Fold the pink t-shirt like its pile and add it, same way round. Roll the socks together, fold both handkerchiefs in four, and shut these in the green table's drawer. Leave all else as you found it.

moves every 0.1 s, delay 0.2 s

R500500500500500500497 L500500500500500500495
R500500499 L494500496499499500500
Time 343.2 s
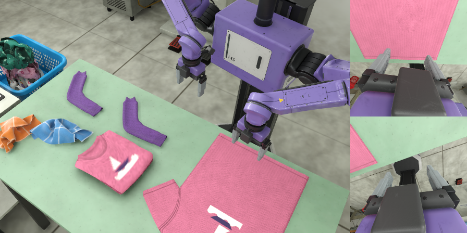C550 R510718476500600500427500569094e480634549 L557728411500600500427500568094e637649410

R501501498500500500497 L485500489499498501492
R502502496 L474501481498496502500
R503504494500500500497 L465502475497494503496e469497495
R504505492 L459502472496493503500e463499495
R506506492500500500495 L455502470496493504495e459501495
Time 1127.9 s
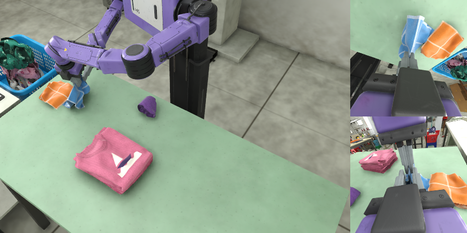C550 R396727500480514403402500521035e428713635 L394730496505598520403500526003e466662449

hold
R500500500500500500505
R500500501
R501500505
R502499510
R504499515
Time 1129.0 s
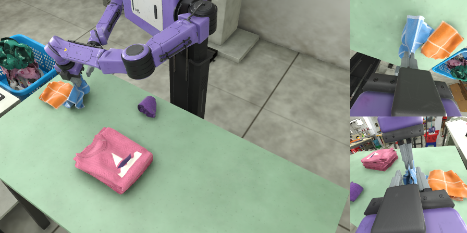C550 R398726508480514403402500521040e429706643 L394730496505598520403500526003e466662449

R501499504
hold
hold
hold
hold
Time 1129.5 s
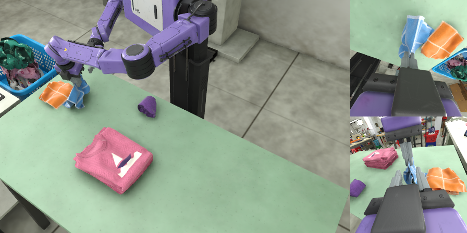C550 R398726511480514403402500521040e429703645 L394730496505598520403500526003e466662449

hold
R499501501501500500500 L499499501
R499502502502500500497 L498498501
R499504503504500500500 L496497502
R499505504505499499500 L495496502
R499505504505499499500 L494496503
R499505504505499499500 L494495503
R500505503505499499500 L493495503
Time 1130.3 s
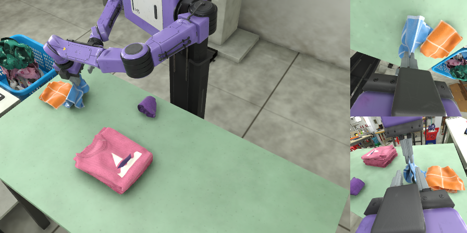C550 R398727513480518404402500520037e428702646 L393729496505598520403500526003e465661451

R500504502504500499496e503500500 L493495503
R501504501504500499500e505502499 L493496503
R502504501504500499500e506503499 L494496503
R504505501504500499500 L495496503
R504505500504500499496 L495497502
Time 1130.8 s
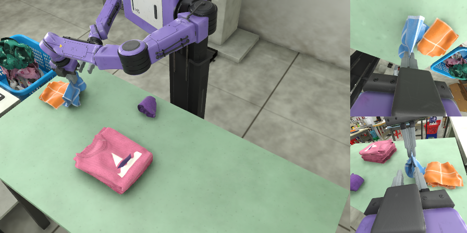C550 R398729514481525405402500519033e429702646 L390727498506598520403500526003e462660453

R504504500504500500500 L497498502
R504503499503500500500 L498499501
R504503499503500500500 L499499500
R504503499
hold
